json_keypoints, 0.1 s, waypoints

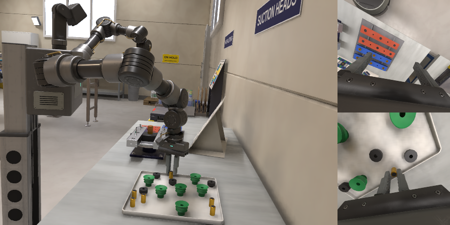R 539 -345 29, 0 0 -100, -82 58 0, 18. L 463 432 325, 0 0 -100, 0 100 0, 110. Base. Camera 328 -1397 450, 17 97 -18, 98 -16 7
{"right": {"points": [538.8, -345.8, 149.3, 554.2, -356.4, 29.3, 523.1, -334.5, 29.4]}, "left": {"points": [462.6, 432.5, 445.1, 462.6, 497.4, 325.1, 462.6, 367.4, 325.1]}, "base": [0.0, 0.0, 0.000]}

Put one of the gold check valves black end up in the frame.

{"right": {"points": [538.5, -345.6, 149.4, 546.9, -351.1, 29.4, 530.2, -339.4, 29.4]}, "left": {"points": [462.9, 432.6, 444.9, 462.9, 497.6, 324.9, 462.8, 367.6, 325.0]}}
